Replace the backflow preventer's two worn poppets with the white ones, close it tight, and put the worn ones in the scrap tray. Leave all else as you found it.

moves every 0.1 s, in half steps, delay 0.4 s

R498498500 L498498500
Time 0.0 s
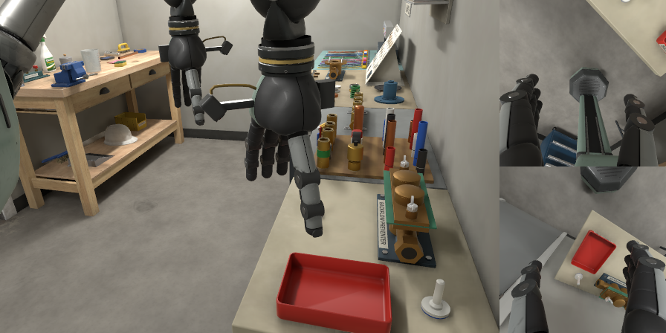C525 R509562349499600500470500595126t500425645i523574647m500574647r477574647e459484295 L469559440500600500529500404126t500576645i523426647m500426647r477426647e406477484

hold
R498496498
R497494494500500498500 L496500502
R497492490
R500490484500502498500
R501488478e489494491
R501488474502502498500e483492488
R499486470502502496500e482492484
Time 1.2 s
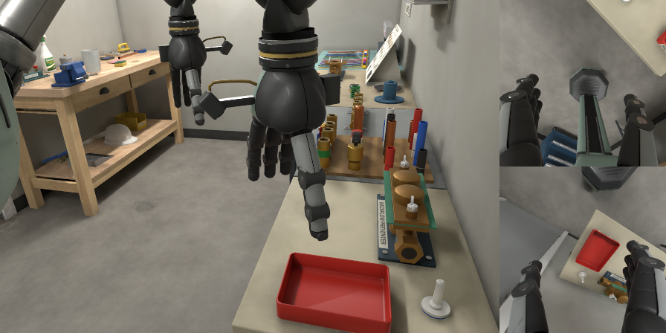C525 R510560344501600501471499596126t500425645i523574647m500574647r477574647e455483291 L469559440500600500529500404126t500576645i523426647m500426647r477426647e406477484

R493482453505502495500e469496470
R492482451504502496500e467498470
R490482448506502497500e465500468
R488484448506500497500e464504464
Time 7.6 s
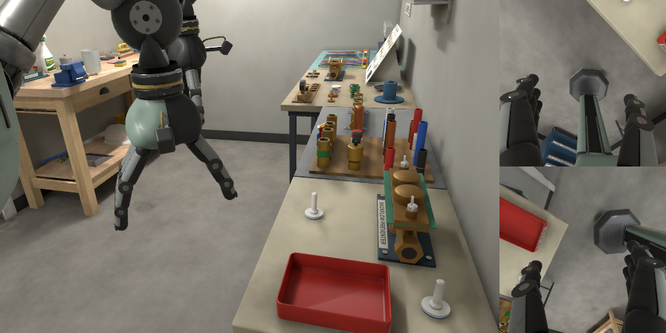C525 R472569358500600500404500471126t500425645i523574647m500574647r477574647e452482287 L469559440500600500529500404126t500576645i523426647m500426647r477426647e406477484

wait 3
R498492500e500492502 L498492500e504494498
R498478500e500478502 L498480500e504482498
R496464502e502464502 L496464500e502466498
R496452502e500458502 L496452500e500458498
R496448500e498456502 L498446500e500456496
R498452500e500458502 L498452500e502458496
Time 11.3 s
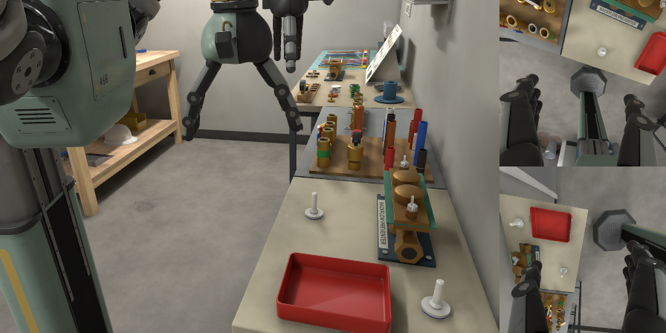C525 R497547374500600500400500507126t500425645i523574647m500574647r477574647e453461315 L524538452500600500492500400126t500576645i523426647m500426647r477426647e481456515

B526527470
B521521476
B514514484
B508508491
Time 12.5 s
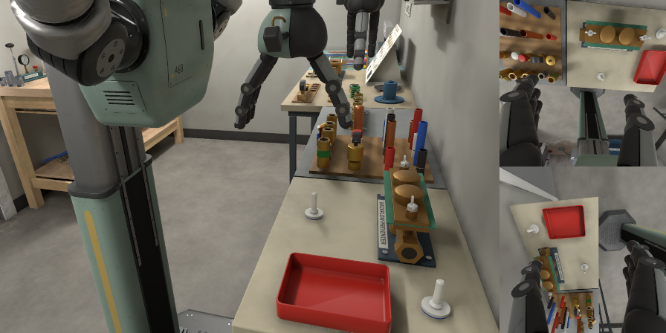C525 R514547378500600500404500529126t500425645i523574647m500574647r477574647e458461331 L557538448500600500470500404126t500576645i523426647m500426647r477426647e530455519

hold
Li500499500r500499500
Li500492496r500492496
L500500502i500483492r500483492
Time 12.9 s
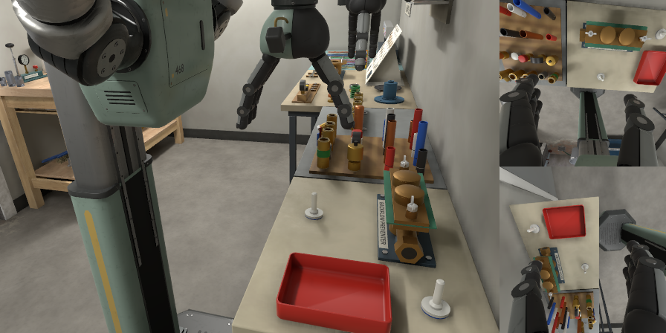C525 R515548379500600500404500529126t500425645i523574647m500574647r477574647e458461331 L558538448500600500470500404126t500576645i523426647m500426647r477426647e530456519

Li500481489r500481489
hold
Li500491493r500491493
Li500493494r500493494
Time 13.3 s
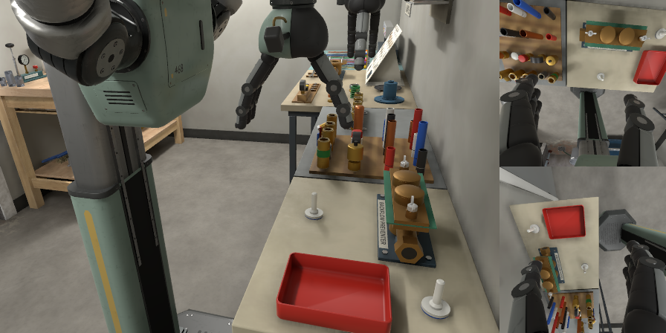C525 R514547379500600500404500529126t500425645i523574647m500574647r477574647e458461331 L558538448500600500470500404126t500576645i523424646m500426647r477424646e530456519

hold
hold
Ri500502499r500502499 Li500495496r500495496
Ri500509496r500509496
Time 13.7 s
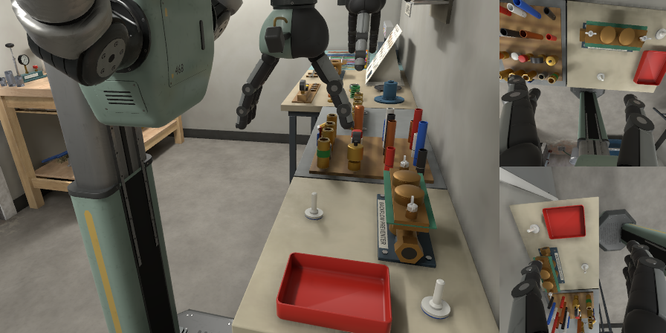C525 R514548379500600500404500529126t500425645i523574647m500574647r477574647e458461331 L558538448500600500470500404126t500576645i523409638m500426647r477409638e531456519

Ri500514493r500514493
Ri500523487r500523487
Ri500516490r500516490 Li500496497r500496497
Ri500513491r500513491
Ri500508493r500508493 Li500496497r500496497
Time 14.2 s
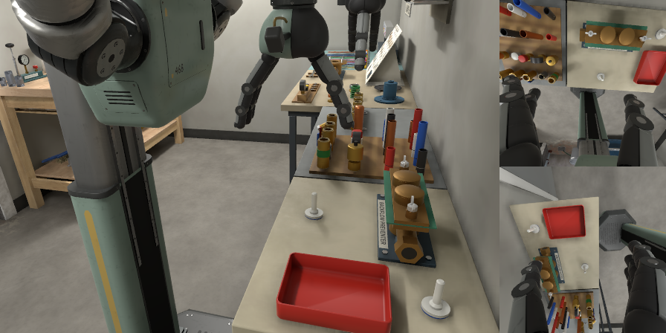C525 R514548379500600500404500529126t500425645i523578645m500574647r477578645e458461331 L558538448500600500470500404126t500576645i523404635m500426647r477404635e530456519

Li500496496r500496496
hold
R508504503t500503500i500502498m500497500r500502498 L502504500500494500500t500497500m500503500
R528514505t500507500m500494500 L510516497500478500500t500494500m500507500e504500486
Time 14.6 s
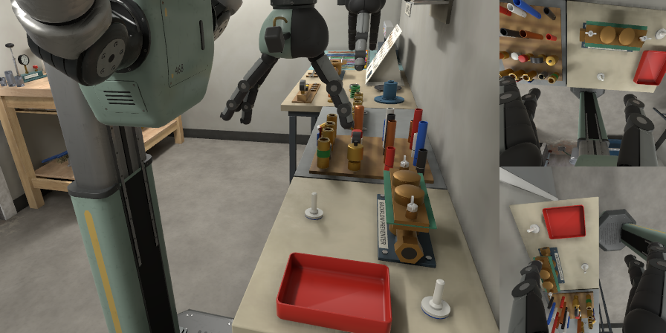C525 R514547379500600500404500529126t500424645i523597634m500574647r477597634e458461331 L558538448500600500470500404126t500576645i523401633m500426647r477401633e530456519

R551524510t500510500m500491500 L519528494500468500500t500490500m500510500e506502483
R571534512t500511500m500490500 L521530494500464500500t500489500m500511500e514512484
R585538516t500510500m500489500 L521530494500464500500t500490500m500511500
R589540516t500508500m500489500 L521528494500464500500t500492500m500511500
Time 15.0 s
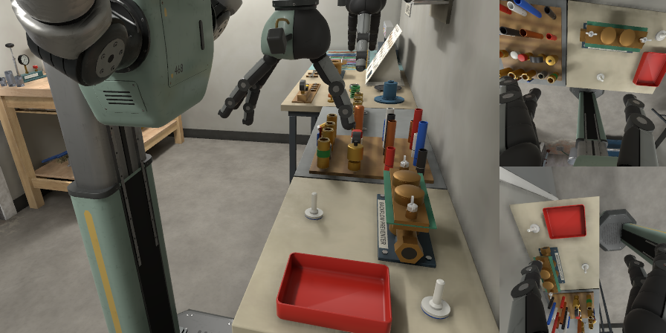C525 R516548379500600500404500529126t500426645i523602629m500572647r477602629e459461331 L559539448500600500474500403126t500574645i523402633m500428647r477402633e531456519

R589540516t500506499m500489499 L521528494500464498500t500494500m500511500
R587538516t500505499m500489499 L519528494500464498500t500494500m500511500
R587540516t500506500m500489500e573522551 L519528494500464500500t500494499m500511500
R589542514t500507500m500489500 L519526494498464500500t500493499m500511500
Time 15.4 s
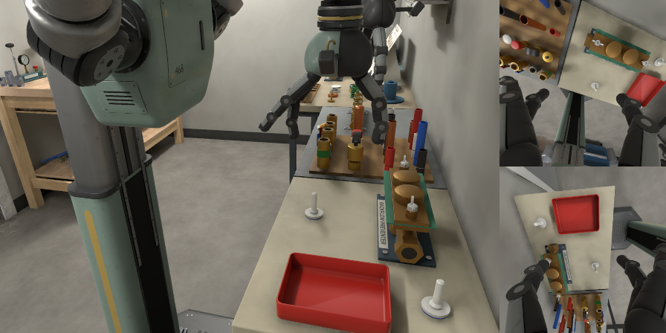C525 R533556381499600500404499529104t500438646i523602629m500560647r477602629e473462337 L564546446500600500501500400104t500562646i523402633m500441647r477402633e533458516

R585544514t500508500m500488500 L519528494500464498500t500492499m500511500
R575546513t500509500m500488500 L521528492500464498500t500491500m500512500
R557546511t500509500m500488500 L521528492500464500500t500491500m500512500
R532542506t500509500m500488500 L519526492500464500500t500491500m500512500
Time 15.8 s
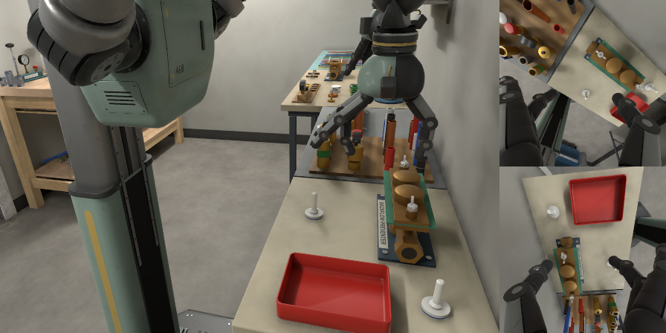C525 R553566385499600500404499529085t500444645i523602629m500547646r477602629e490467347 L569552444500600500529501404084t500556645i523402633m500454647r477402633e538463513

R510530501t500509500m500495500 L517528492500464500500t500491500m500505500
R498514500t500509500m500495500 L517528492500464498500t500491500m500505500
Rt500509500m500497500 L519528492500464498500t500490500
Rt500510500 L519528494500464500500t500489500e514522482
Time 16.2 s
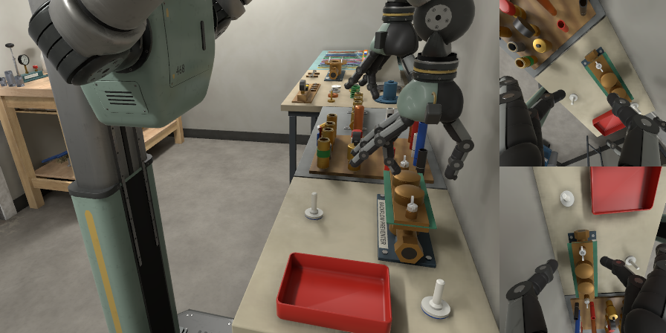C525 R568576387499600500404499529063t500452645i523602629m500533647r477602629e503475356 L574559443500600500554500416062t500547645i523402633m500467647r477402633e542468510

Rt500511500 L519528494500464500500t500492500
Rt500506499i500499501m500490498r500499501 L517530494500464498500t500494499i500497497m500512497r500497497
Rt500501499i500501500m500499500r500500501 L517532494500464498500t500499500i500496496m500501500r500496496
Rt500502499m500501500 L515532494500464500500t500497500m500499500
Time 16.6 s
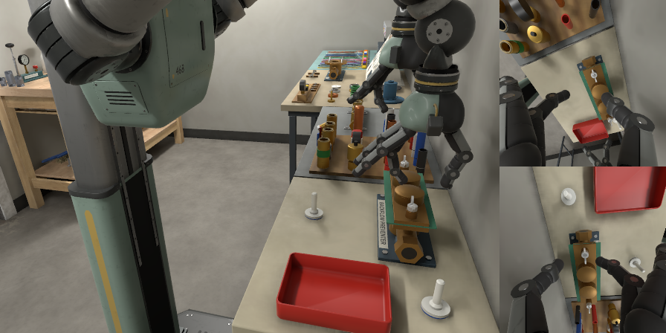C525 R569579387500600500404500529048t500462645i523602629m500527646r477602629e505478357 L579565441500600500575500434047t500537645i523402633m500473647r477402633e546474507

Rt500503500 L509532495500470500500t500497500i500496496r500496496
Ri500499501 L504532498498480498500
L500526500498488498500
L498514502500494500500
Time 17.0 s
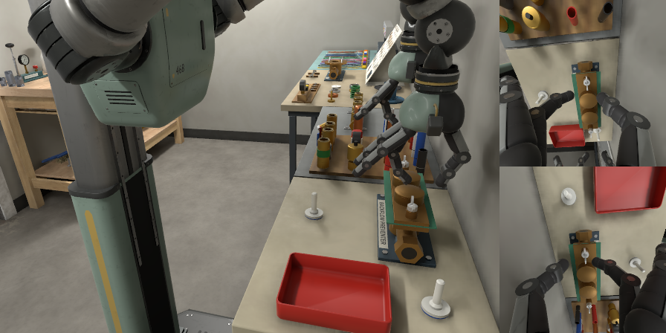C525 R569579387500600500404500529036t500469645i523603629m500522646r477602629e505478357 L583573439500600501591500458035t500531645i523402634m500478646r477402634e549479504

Rt500501500 Lt500499500
Li500496497r500496497
hold
hold
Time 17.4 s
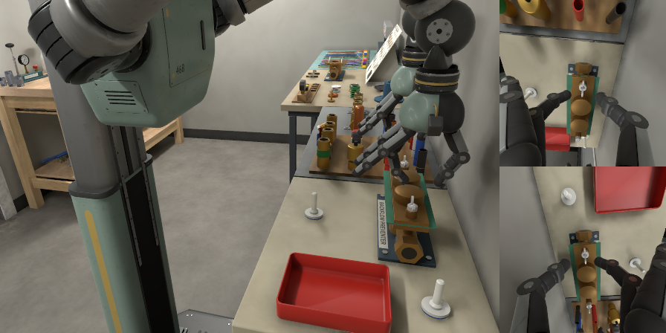C525 R569579387500600500404500529037t500471645i523603629m500526646r477602629e505477357 L584579439500600500596500471037t500529645i523403634m500474647r477403634e551484503

Li500496496r500496496
L496496502
Li500496497r500496497
hold
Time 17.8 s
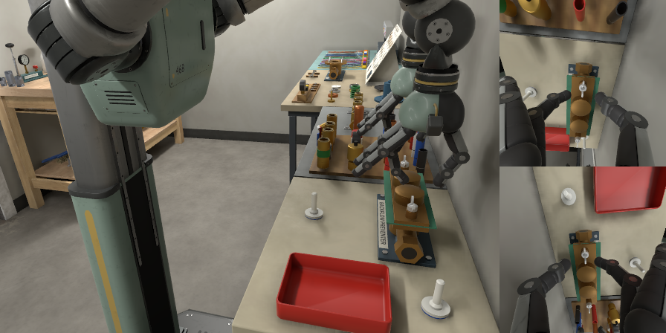C525 R569579387500600500404500529036t500472645i523603629m500526646r477602629e505477357 L584579439500600500596500471036t500528645i523401632m500474647r477401632e551484503

hold
Li500499499r500499499
hold
hold
hold
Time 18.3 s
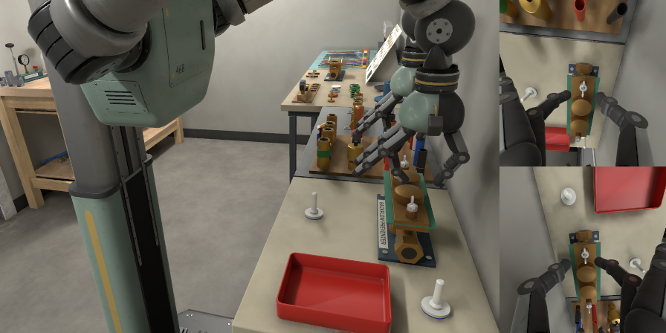C525 R569579387500600500404500529036t500472645i523603629m500526646r477602629e505477357 L584579439500600500596500471036t500528645i523399630m500474647r477399630e551484503

hold
R485504508 L482502498
R472510515 L468508494
R461512520 L457512493
R455516521502500500500 L453516492
R462524518 L457524493
R470532515 L466530494
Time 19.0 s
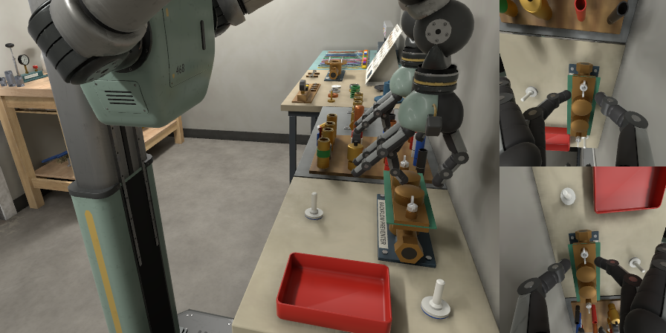C525 R568580388500600500404500529036t500472645i523603629m500526646r477602629e505478356 L583579439500600500596500471036t500528645i523398629m500474647r477398629e551484504

R483538508e510518499 L480536498500502498500
R494540503e512520501 L492540501
R498534502e512520503 L498534502498500500500
R500524500 L500524500
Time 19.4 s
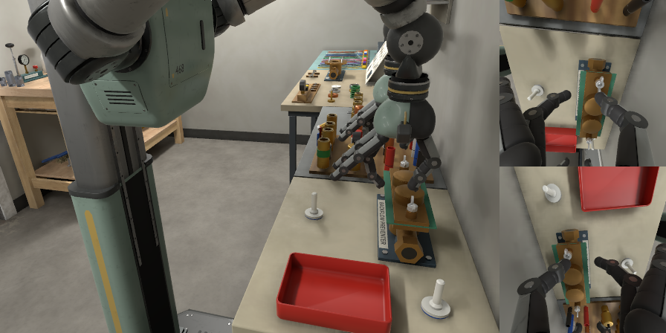C525 R560584392500600501404500529036t500472645i523603629m500526646r477602629e503479353 L574583437500600500596500471036t500528645i523398629m500474647r477398629e552486505

R503510492 L500510496
R506502485 L503500490500500500500e498496480
R510498481 L503498488e498496480
R516498480e505516495 L505498489
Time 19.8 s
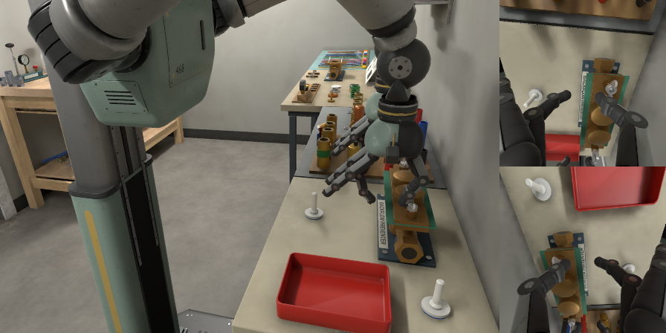C525 R558592393499600501404499529036t500472645i523603629m500526646r477602629e505483352 L572592436501600500596499470036t500528645i523398629m500474647r477398629e554491504

R524500487t500497501e510526497 L509498489
R531500494t500496501e513520508 L511500491
R533498508t500495501 L513500495
R531496524t500495501 L512500497t500503501
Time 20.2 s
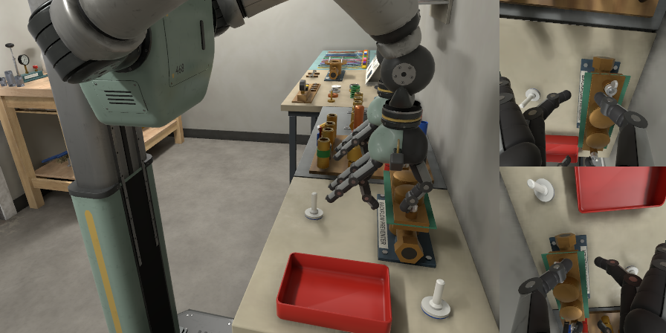C525 R559593391500600501404499529033t500475644i523603629m500526646r477602629e506484352 L572593435501600500596499471035t500527645i523398629m500474647r477398629e554491502

R517496540 L512498499
R498496550 L514498502t500504501
R475496543 L516498504
R457498527 L517496508t500504501
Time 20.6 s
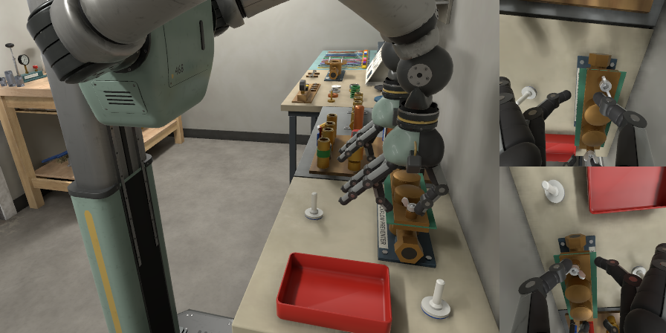C525 R565594389499600501404499530034t500474645i523603629m500526646r477602629e508487353 L575593433501600500596499471034t500526644i523398629m500474647r477398629e554491500

R452498500t500502500 L518496514
R454498479t500504500 L518496522
R473498459t500505499 L508496537t500503500
R494498445t500506499 L492496547
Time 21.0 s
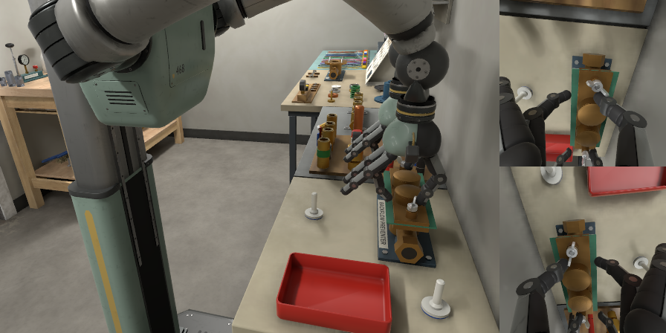C525 R566593398500600501404499530040t500468646i523603629m500526646r477602629e511488358 L578593432501600500596499470035t500527645i523398629m500474647r477398629e554491498

R522498452 L471498539
R540498470 L455498523t500498499
R547500497 L452500496t500496499
R544498523t500497501 L459500473t500495499
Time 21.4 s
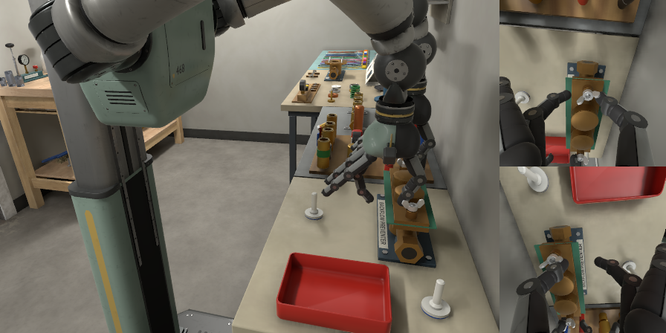C525 R558593395500600501404500529039t500470646i523603629m500526646r477602629e506486351 L582592437501600499595499470038t500530646i523398629m500474647r477398629e554491502

R523498541t500496501e523502543 L479498455t500494499
R498498550t500496501 L500496448t500494499
R473498541t500497500 L523496458
R455498525 L541498477t500499500
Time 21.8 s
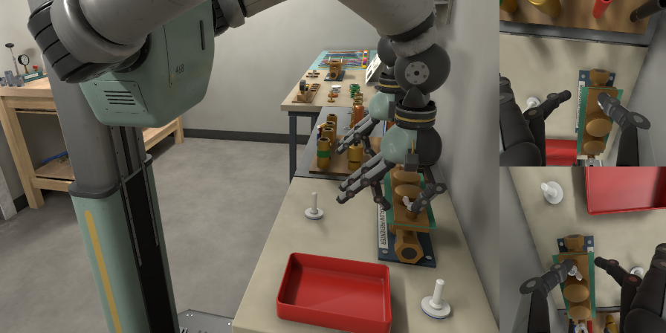C525 R564593389499600501404499529032t500476644i523603629m500526646r477602629e508488352 L574592442501600500596499471041t500533645i523398629m500474647r477398629e554490508

R452498496 L546498503
R459498475t500503499 L539500527t500503501e499496506
R477498457t500504499 L517500544t500505501e501494528
R500498448t500504499 L492498551t500505501
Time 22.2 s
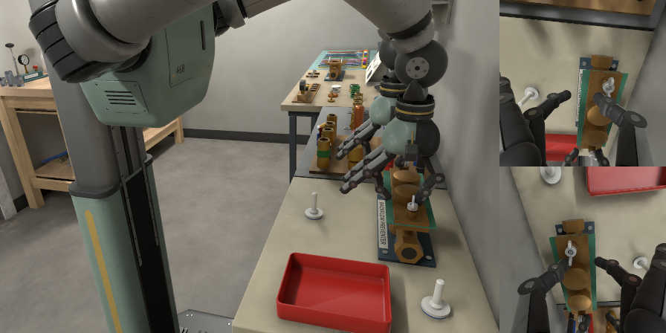C525 R565593398500600501404499530038t500470646i523603629m500526646r477602629e510487358 L574592434501600500596499471032t500524644i523398629m500474647r477398629e554491500

R523498456t500503500 L467498540t500503501
R541498475 L453498521
R546500503t500498501 L455500493t500498500
R539502525t500496501 L465502472t500496500
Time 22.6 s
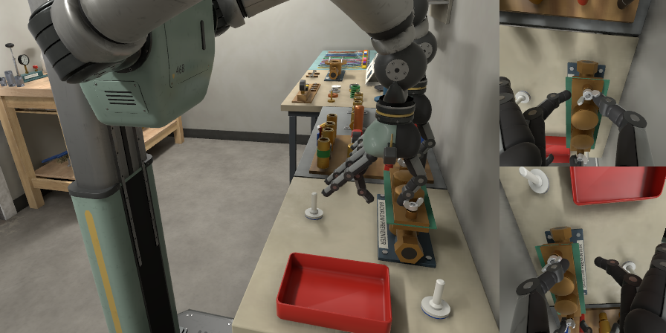C525 R558593394500600501404499529037t500471645i523603629m500526646r477602629e506486351 L582592437501600500595499470034t500526644i523398629m500474647r477398629e554491502

R522502523 L479500475
R507500513t500496501 L489498487t500495499
Rt500497501
R498496502
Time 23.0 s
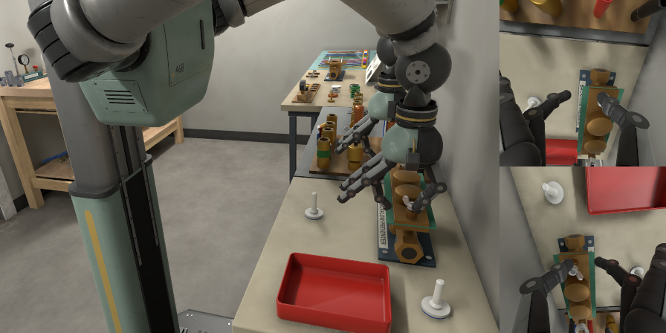C525 R565593389499600501404499529032t500476644i523603629m500526646r477602629e508487352 L574592442501600500596499471040t500532646i523398629m500474647r477398629e554490508

R498496504 L499498494
R495496522t500499500 L505498478
R489496539 L513496461
R472496537t500501499 L528496465t500501500
